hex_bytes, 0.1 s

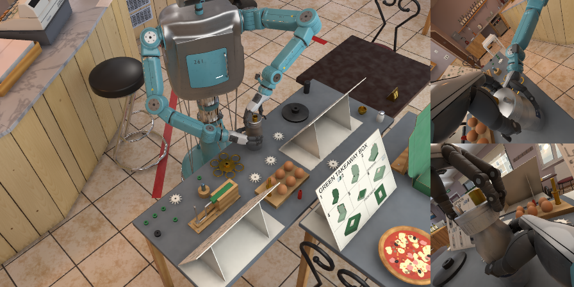R 81 1400 1349, 73 35 59, 63 0 -77, 72, tips 15 3 125, 21 91 126, 4 91 126. L 80 1308 1351, 1 100 0, 71 0 71, 80, tips 16 1 124, 21 -94 125, 4 -94 125. Base. Camera 1486, -5 73 68, 100 7 0

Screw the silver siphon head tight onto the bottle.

80080080080080080065D800800800800800800800800800800800800800800800493800800800800800800800800800800800800
